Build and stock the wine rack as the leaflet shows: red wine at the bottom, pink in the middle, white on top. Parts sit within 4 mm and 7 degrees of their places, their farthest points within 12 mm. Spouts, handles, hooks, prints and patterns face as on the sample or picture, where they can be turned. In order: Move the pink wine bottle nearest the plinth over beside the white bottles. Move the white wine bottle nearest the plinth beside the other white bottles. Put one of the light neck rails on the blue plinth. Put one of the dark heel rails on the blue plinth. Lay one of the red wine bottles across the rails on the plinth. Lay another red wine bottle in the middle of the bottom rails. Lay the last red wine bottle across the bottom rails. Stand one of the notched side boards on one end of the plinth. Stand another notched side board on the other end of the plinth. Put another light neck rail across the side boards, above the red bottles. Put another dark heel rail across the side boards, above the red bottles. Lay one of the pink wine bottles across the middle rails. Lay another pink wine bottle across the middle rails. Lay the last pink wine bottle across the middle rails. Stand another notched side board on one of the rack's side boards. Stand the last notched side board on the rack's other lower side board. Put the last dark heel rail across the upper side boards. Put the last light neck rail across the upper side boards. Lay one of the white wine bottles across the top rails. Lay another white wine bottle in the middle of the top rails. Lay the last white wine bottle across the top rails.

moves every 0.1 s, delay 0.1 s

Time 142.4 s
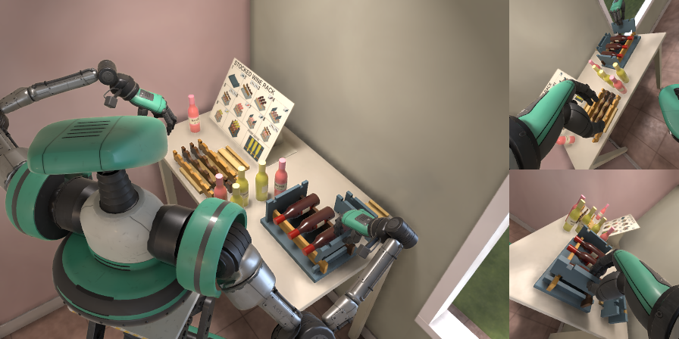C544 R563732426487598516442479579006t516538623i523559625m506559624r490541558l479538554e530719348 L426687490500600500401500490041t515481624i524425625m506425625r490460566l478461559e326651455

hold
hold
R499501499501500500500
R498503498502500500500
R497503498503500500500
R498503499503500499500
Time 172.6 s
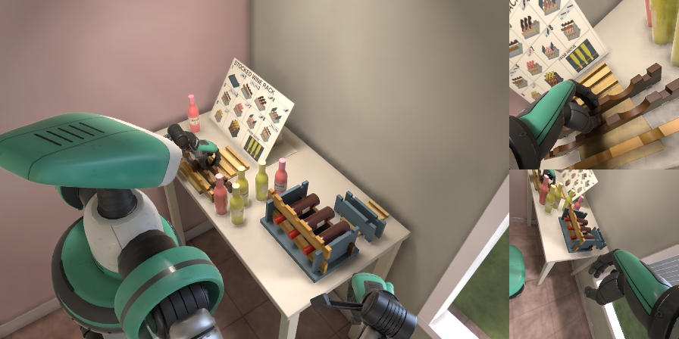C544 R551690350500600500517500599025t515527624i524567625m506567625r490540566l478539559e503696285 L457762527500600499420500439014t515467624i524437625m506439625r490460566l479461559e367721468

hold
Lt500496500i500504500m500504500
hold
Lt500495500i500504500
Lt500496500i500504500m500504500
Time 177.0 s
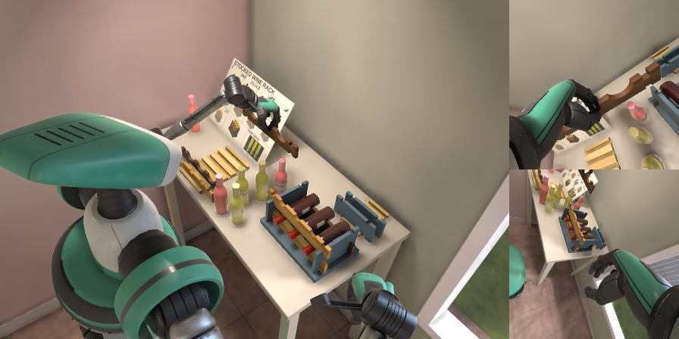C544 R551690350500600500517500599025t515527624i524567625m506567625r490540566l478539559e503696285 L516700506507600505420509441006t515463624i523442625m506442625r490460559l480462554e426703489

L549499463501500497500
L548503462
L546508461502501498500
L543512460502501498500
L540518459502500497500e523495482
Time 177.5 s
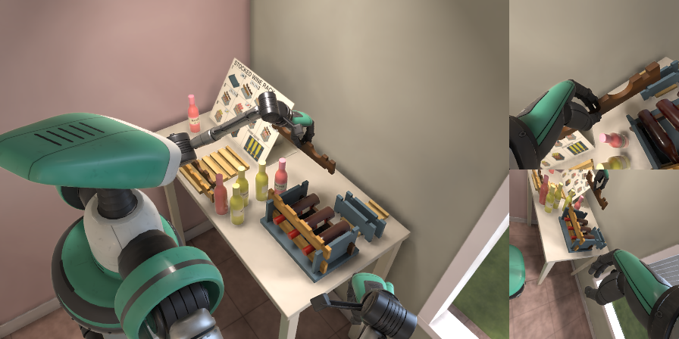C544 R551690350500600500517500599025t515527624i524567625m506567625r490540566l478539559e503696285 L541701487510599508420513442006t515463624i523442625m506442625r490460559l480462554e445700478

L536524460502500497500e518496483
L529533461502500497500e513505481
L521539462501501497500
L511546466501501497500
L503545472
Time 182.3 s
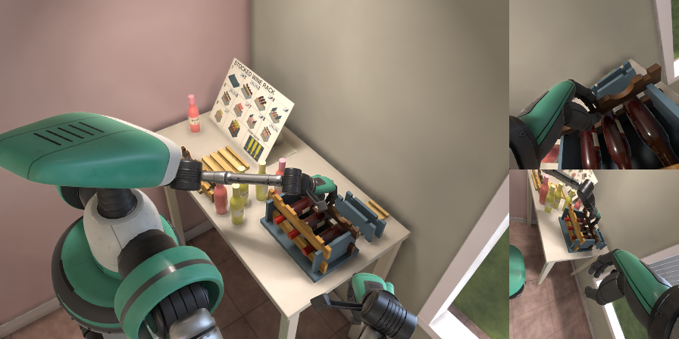C544 R551690350500600500517500599025t515527624i524567625m506567625r490540566l478539559e503696285 L555736459514599508419516443006t515462624i523442625m506442625r490460559l480462554e448710465

L502505501494500509500
L501506501494500508500
L500505500496500505500
L499503500
hold
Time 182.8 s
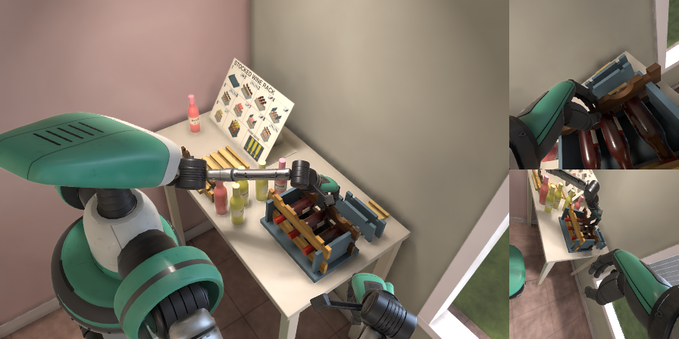C544 R551690350500600500517500599025t515527624i524567625m506567625r490540566l478539559e503696285 L556738459504600500418503442006t515462624i523442625m506442625r490460559l480462554e452707464

hold
L499501500t501488496i499506498m500506498
L500500500t500499500i500501500m500501500
L500499500t500501500i500499500m500499500
Lt500501500i500498500m500498500
Lt500502500i500498500m500498500
Lt500502500i500497500m500498500
Lt500508500i500493500m500493500r500500502l500500502
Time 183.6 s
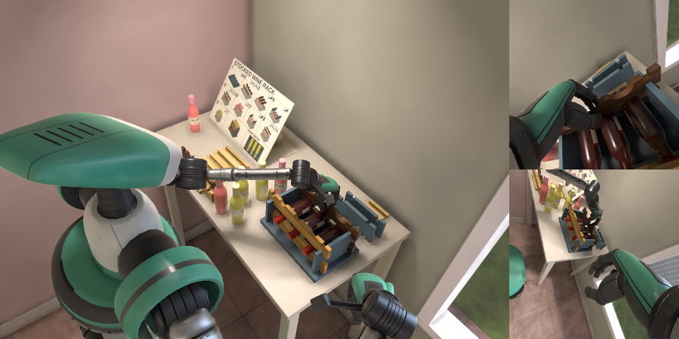C544 R551690350500600500517500599025t515527624i524567625m506567625r490540566l478539559e503696285 L556738459504600500418503442011t515465624i524439625m506439625r490460559l480462554e452707464

Li500494500m500494500r500500503l500500503
Lt500506500r500500503
Rt500499500i500501500m500501500
Rt500493500i500507500m500507500 L500496500r500500502l500500502
Rt500492500i500508500m500508500 L500491500t501501500r500500502
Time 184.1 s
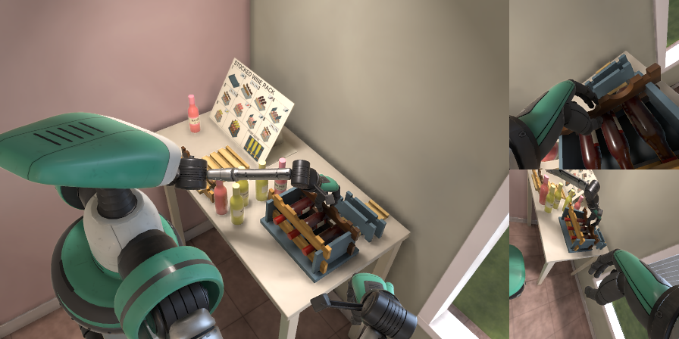C544 R551690350500600500517500599026t515526624i524567625m506568625r490540566l478539559e503696285 L556737459504600500419503442025t514473624i524433625m506433625r491460562l479462557e452707464

R500501501 L497480501500501500500
R500502503501500501500 L493469503500502500500r500500502l500499501
R499508510503498504500 L484459507500504500500
R498517520505497508500 L474454512500507500500l500499501e488493524
R497524533508495511500 L464454516500510500500r499499501e479488536
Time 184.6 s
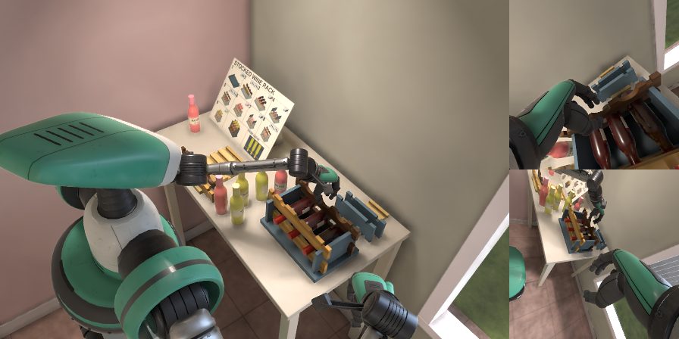C544 R551692353496600503515498599041t515519624i524575625m506575625r490540566l478539559e503697286 L551723461504600500416504445026t515473624i524433625m506433625r491461565l479461559e450704469

R495527544509494513500 L456459520500511501500e472487540
R493525553510493513500 L451464522499510501500e467491536
R491522558509493513500 L448469523499510501500
R488516560508493511500e524486513 L446473524500510502500
R486512560506494509500e526499524 L444477525500510502500
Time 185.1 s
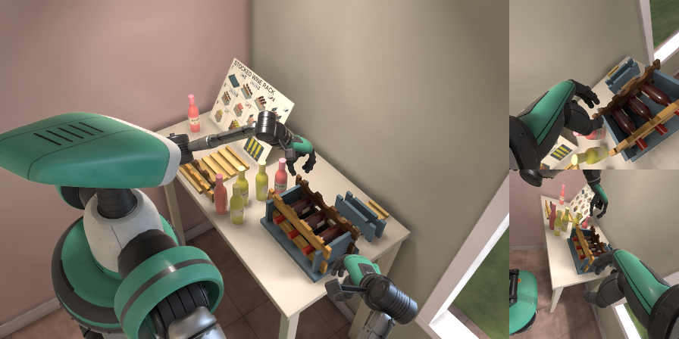C544 R546705381471594515505486599041t515519624i524575625m506575625r490540566l478539559e511691289 L525703472504600500407503463026t515473624i524433625m506433625r490460566l479461559e433701487

R483508561505494508500e526517537 L442481525499509501500
R480504562504493507500 L441483525499509501500
R477501562504493505500 L441485526500509501500
R474498560503493504500 L441487526500510502500
R471497558501494502500 L439489526500510502500
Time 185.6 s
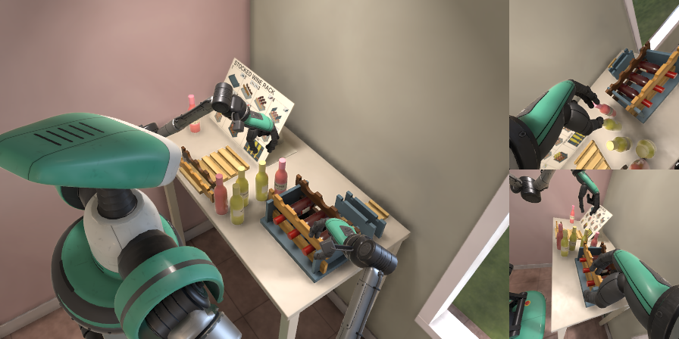C544 R537708408459590516496481598041t515519624i524575625m506575625r490540566l478539559e523702312 L499695483503600500403503476026t515473624i524433625m506433625r490460566l479461559e407700495

R469496556500494501500 L438491526500510501500
R466495555500494500500 L438492527500510501500
R464495553499494499500 L438493526499510501500e447499491
R462495551499495498500 L439495526499510502500e459507486
R460495549498495497500 L440497526500511502500e463508483
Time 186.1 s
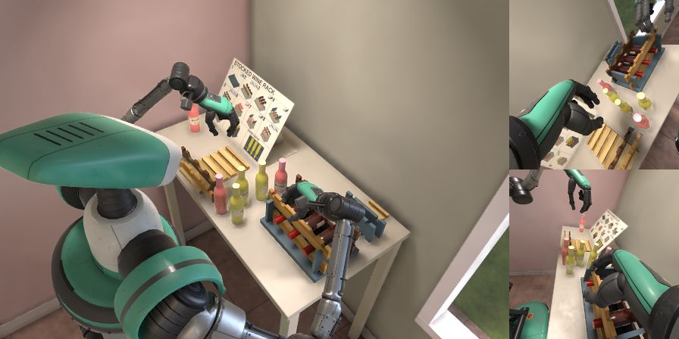C544 R518707438456589509484483597041t515519624i524575625m506575625r490540566l478539559e527705338 L465691498502600499400502495026t515473624i524433625m506433625r490460566l479461559e379700493

R457496547498495495500 L441497525500512502500e465503484
R454498546498496493500 L442498524500513501500e467498485
R452500544498496492500 L452499520500512501500e473496488
R451501542498497491500 L465499515500509501500e480492493
R451506539498497488500 L480499509500506501500e488493496
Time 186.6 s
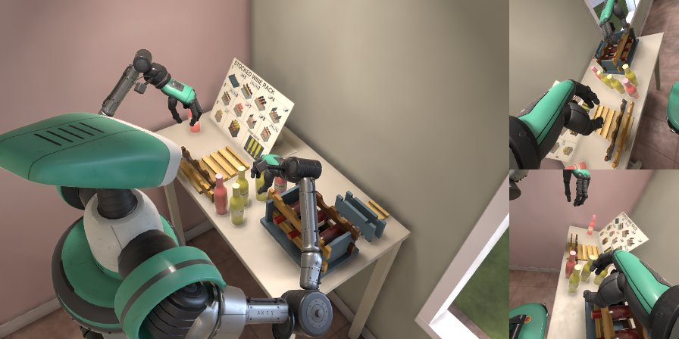C544 R495706460466594501475490596041t515519624i524575625m506575625r490540566l478539559e526701362 L440690508502600500401502514026t515473624i524433625m506433625r490460566l479461559e365700485

R451511536499498486500
R453513534500498484500
R455518531501499483500 L500501500
R463518526501499484500
R474515518502499487500
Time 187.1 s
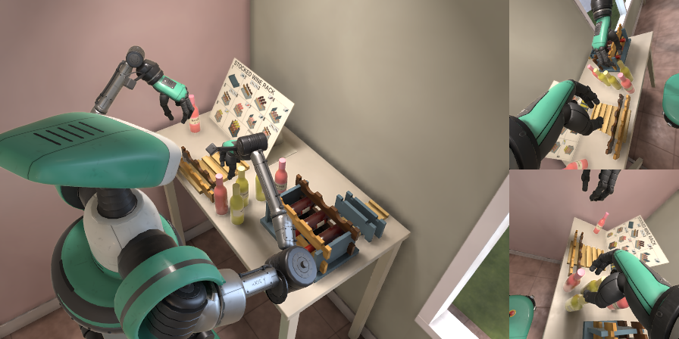C544 R475714476490599499470498595041t515519624i524575625m506575625r490540566l478539559e517696382 L438690509501600500401501517026t515473624i524433625m506433625r490460566l479461559e363699485

R486508510502500492500
hold
R500500500
hold
hold
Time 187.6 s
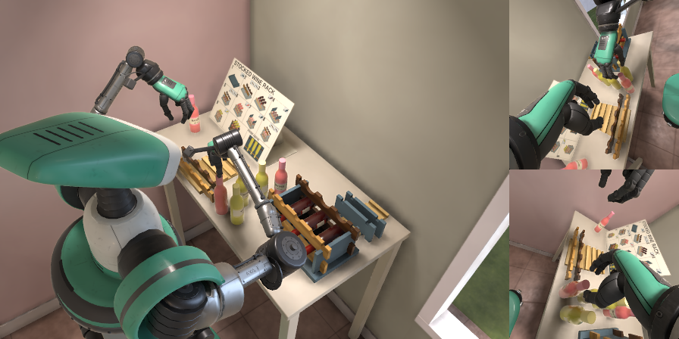C544 R470717479500600500470499595041t515519624i524575625m506575625r490540566l478539559e515695385 L438690509501600500401501517026t515473624i524433625m506433625r490460566l479461559e363699485

hold
R501505500499496500500t500503500i500497500m500497500
R503512499499493500500t500505500i500498500m500498500
R503520499499492500500t501516498i499493499m500493499r500500498l501501499
R503523499500494500500t500500501i500499500m500500501r500500501l501500500
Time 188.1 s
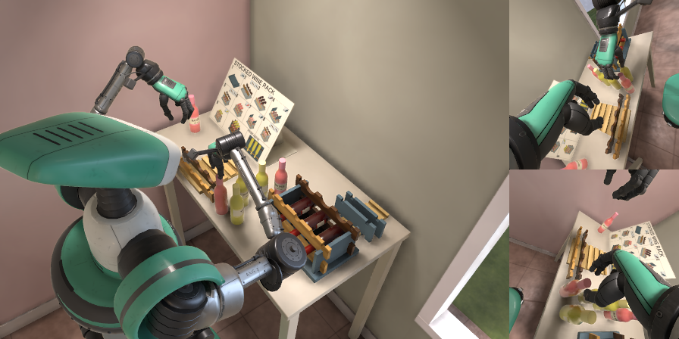C544 R471721479500600499463501593033t515524624i524572625m506572625r490540566l478539559e515697384 L438690509501600500401501517026t515473624i524433625m506433625r490460566l479461559e363699485

R501520499t501511498i499493499m500494499r500500499l501500499
R500514499500499500500t499494501i500501501m500501501r500500501l500500501
R500507500
hold
Rm500501500
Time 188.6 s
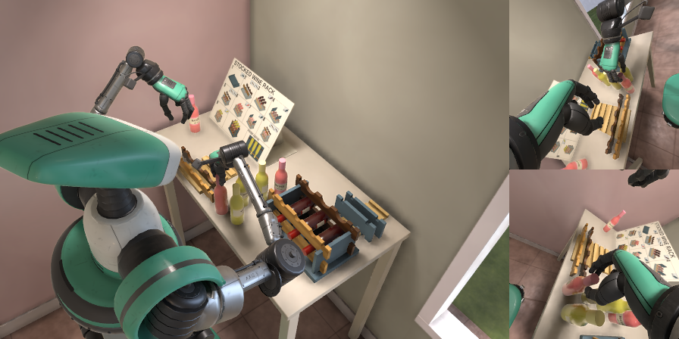C544 R471728479500600499460501592033t515523624i523571626m506571625r490540566l479539560e514700383 L438690509501600500401501517026t515473624i524433625m506433625r490460566l479461559e363699485

hold
Rt500499500
hold
hold
R501499500
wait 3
Rt502515500i498493500m497493501
Rt503524495i498486496m498486494
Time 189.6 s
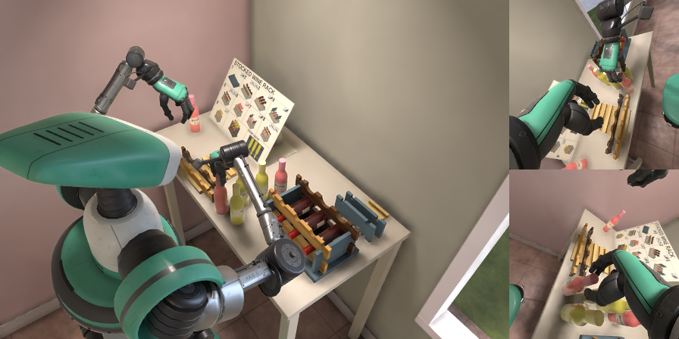C544 R472727479500600499460501592031t515524624i523570626m506570626r490540566l479539560e514700383 L438690509501600500401501517026t515473624i524433625m506433625r490460566l479461559e363699485

Rt504525495i499485496m498486495
Rt504528490i499486495m500486493
Rt504531487i499486495m501487493
Rm501487493
Rt502529487
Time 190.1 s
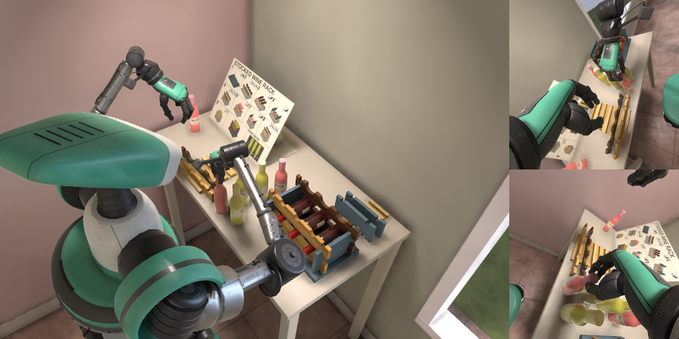C544 R472728479500600499460501592014t518535624i523566625m504562623r490540566l479539560e514700383 L438690509501600500401501517026t515473624i524433625m506433625r490460566l479461559e363699485

Ri498484495
Rt501527488m501488494
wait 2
R500495499
R499488499500499500500
R497474497500496500500
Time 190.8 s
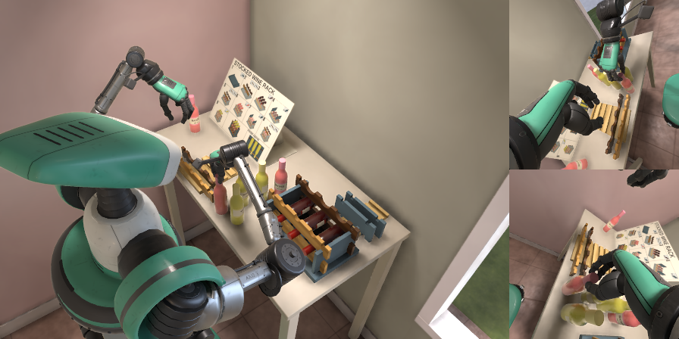C544 R472726479500600499460501591014t518536624i523567625m503562623r490540566l479539560e515699383 L438690509501600500401501517026t515473624i524433625m506433625r490460566l479461559e363699485

R495461493499492499500
R494449486497485498500
R494443479495478497500
R498444472493473496500e509458509
R506449467491471494500e510454506
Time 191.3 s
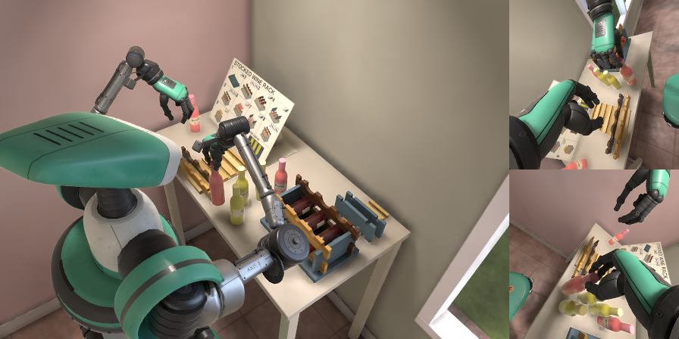C544 R469702471505600494435508576014t518536624i523567625m503562623r490540566l479539560e517686388 L438690509501600500401501517026t515473624i524433625m506433625r490460566l479461559e363699485

R516456463489470491500e510453501
R523463460488469488500e510450495
R531472458488470485500e513444486
R536479458488470483500e512442480
R541488458488471481500e509447477
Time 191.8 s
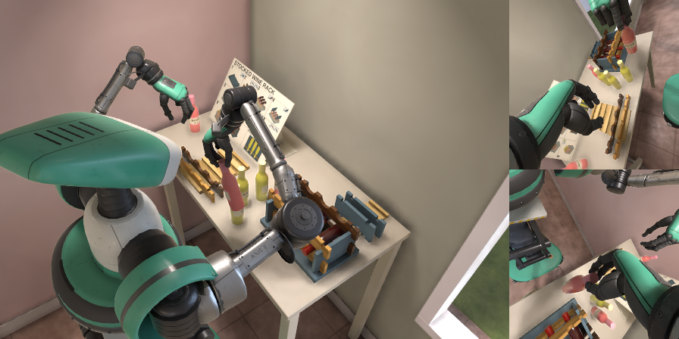C544 R483685451532594485411535530014t518536624i523567625m503562623r490540566l479539560e523660384 L438690509501600500401501517026t515473624i524433625m506433625r490460566l479461559e363699485

R543494460489472479500e506452475
R545502463490473477500e504455471
R546509465492474475500e503461469
R546516468494475473500e505474469
R546522471496476472500e508489471
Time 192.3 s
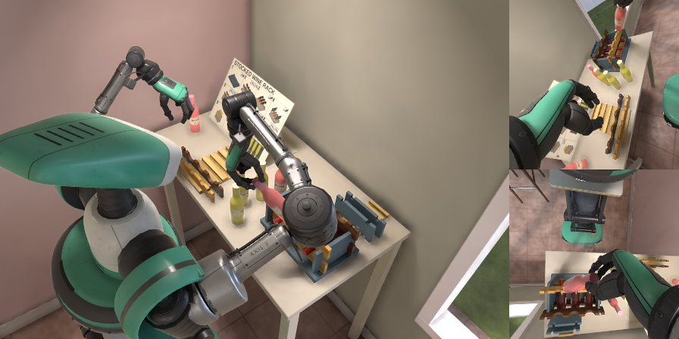C544 R509687432574567500435573480014t518535624i523567625m503562622r490540566l479539560e526640369 L438690509501600500401501517026t515473624i524433625m506433625r490460566l479461559e364699485

R545528475498476471500e509497473
R544532479500477470500
R540537485502478469500
R537541489504478469500
R532545495507479470500
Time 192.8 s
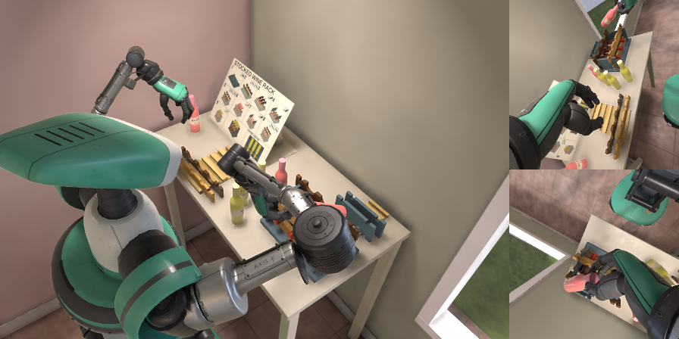C544 R531703425591521535491594467014t519535624i523567625m503561622r490540566l479539560e531641357 L438690509501600500401501517026t515473624i524433625m506433625r490460566l479461559e364699485

R528545499509480472500e507523500
R520538501508484478500
R512527502506489485500
R506513501504494492500
R502505500
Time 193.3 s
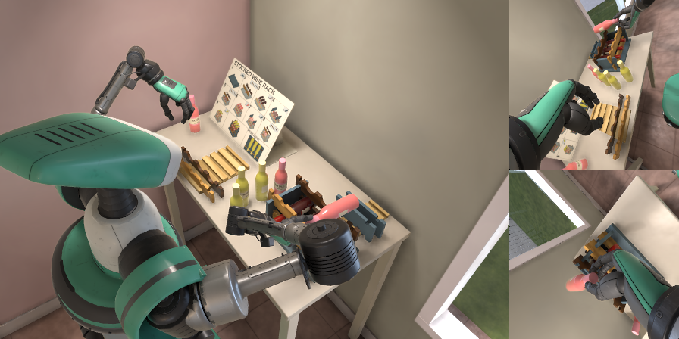C544 R538716427585492553523595478014t519535624i523567625m503561622r490540566l479539560e533650359 L438690509501600500401501517026t515473624i524433625m506433625r490460566l479461559e364699485

hold
R500499500500500499500
R500499500
hold
R500500500
